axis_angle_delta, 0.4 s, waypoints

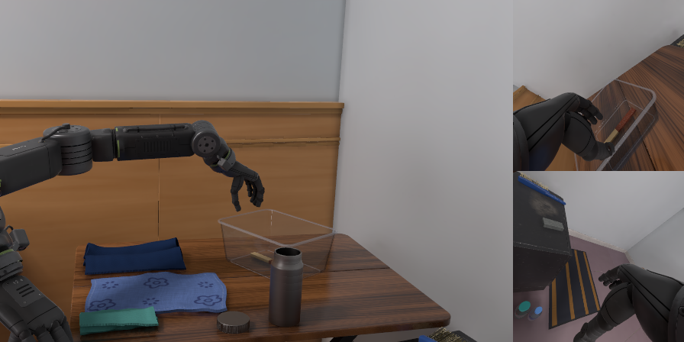R 406 65 705, 0 0 -100, 100 0 0, 81, tips 13 -10 103, 18 89 104, 3 90 105, -11 90 102, -24 88 86. L 368 810 731, 6 11 -99, -59 -80 -12, 40, tips 13 -13 104, 18 -65 106, 3 -66 105, -10 -66 102, -23 -68 92. Camera 877 -448 1098, -36 91 -21, 93 37 5

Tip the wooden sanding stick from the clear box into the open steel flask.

right position: 0.0 -0.1 -0.8; rotation: 0.59 -0.80 0.05 0.1
left position: -0.1 0.0 -0.7; gripper: 4.0; thumb: 0.0 0.0 0.0; index: 0.0 0.0 -0.1; middle: 0.0 0.1 0.0; ring: 0.0 -0.1 0.0; little: 0.0 0.0 0.0
